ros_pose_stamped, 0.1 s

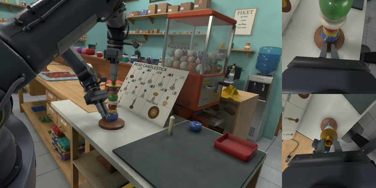R 514 85 222, 0 0 -100, -73 -69 0, 27. L 505 131 34, 14 -64 -76, -98 -21 0, 13. Base. Camera 103 -543 355, 66 71 -26, 75 -66 9
right_pose: {position: {x: 0.5145, y: 0.0850, z: 0.2217}, orientation: {x: 0.919, y: -0.395, z: -0.001, w: 0.000}}
right_gripper: {position: 0.0274}
left_pose: {position: {x: 0.5052, y: 0.1305, z: 0.0341}, orientation: {x: 0.729, y: -0.590, z: 0.270, w: 0.217}}
left_gripper: {position: 0.0127}
base: {forward: 0.0000, left: 0.0000, turn_left: 0.000}

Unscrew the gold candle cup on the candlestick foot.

right_pose: {position: {x: 0.5143, y: 0.0855, z: 0.2238}, orientation: {x: 0.986, y: -0.169, z: -0.001, w: 0.001}}
right_gripper: {position: 0.0164}
left_pose: {position: {x: 0.5052, y: 0.1303, z: 0.0264}, orientation: {x: 0.731, y: -0.590, z: 0.268, w: 0.214}}
base: {forward: 0.0000, left: 0.0001, turn_left: 0.000}
